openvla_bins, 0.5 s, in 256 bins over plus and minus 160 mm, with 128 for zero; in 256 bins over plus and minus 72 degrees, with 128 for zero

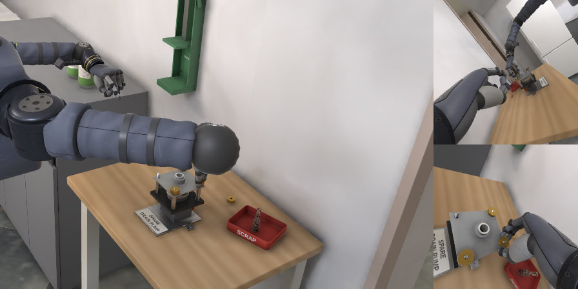R -46 98 1479, -12 86 50, 15 -48 86, 18, tips 15 31 124, 24 63 125, 6 64 125, -10 43 56, -22 42 51. L -321 -133 1673, 34 94 1, -59 21 78, 0, tips 32 -78 95, 29 -109 121, 6 -40 64, -10 -38 59, -22 -37 55. Camera 958, 12 -86 -50

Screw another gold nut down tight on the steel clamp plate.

129 128 128 119 193 166 6 128 131 127 127 127 128 128 126 128 128 128 128 128 128 128 128 128 128 128 128 128 0 128 128 128 128 128 128 128 128 128 128 128 128 128 128 128
